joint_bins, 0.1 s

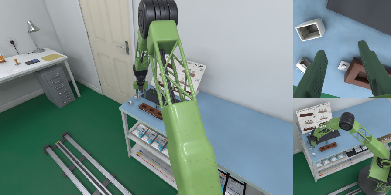R joints -6 44 101 0 35 15, 872 87 848, 0 0 -100, -15 -99 0, 49. Torso joints 593. Head -9 39. Camera 25 181 1525, 77 -12 -63, -16 -99 0

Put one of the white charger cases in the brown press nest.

127 129 125 128 130 129 120 128 128 128
